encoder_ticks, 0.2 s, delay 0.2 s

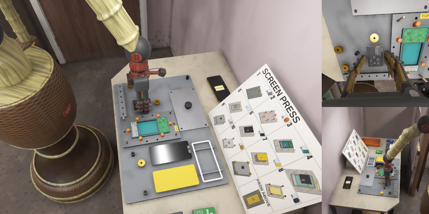R joints -9 16 37 99 0 28 164, 525 76 36, 0 0 -100, 42 -91 0, 66. Torso joints 231. Base. Camera 716 -440 779, -12 56 -82, 97 24 2
1949,2229,2463,3178,2046,2370,3916,66,231,0,0,2048

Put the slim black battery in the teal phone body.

1949,2229,2463,3177,2045,2371,3917,49,231,0,0,2048
